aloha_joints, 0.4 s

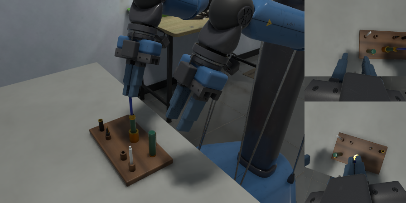R joints -23 9 99 0 -82 -1, 544 -19 165, 40 18 -90, 41 -91 0, 6. L joints -11 1 108 0 -83 0, 521 128 158, 42 -9 -90, -20 -98 0, 36. Torso joints 754. Base. Camera 806 441 473, -48 -69 -54, -81 59 -3
[-0.191, 0.009, 1.882, 0.008, -1.445, -0.006, 0.39, -0.399, 0.154, 1.724, 0.006, -1.423, -0.023, 0.06, 0.754, 0.000, 0.000, 0.000]

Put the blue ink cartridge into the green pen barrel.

[-0.191, 0.009, 1.881, 0.008, -1.445, -0.006, 0.39, -0.399, 0.147, 1.697, 0.006, -1.389, -0.023, 0.00, 0.753, 0.000, 0.000, 0.000]
